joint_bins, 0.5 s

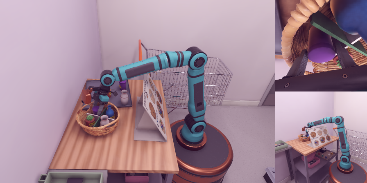R joints -38 8 96 10 54 -26, 641 495 924, 20 34 -92, -86 51 0, 60. Base. Camera 49 1181 1692, 34 -74 -58, -90 -43 3

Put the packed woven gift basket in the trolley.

130 126 112 122 157 162 124 128 128 128
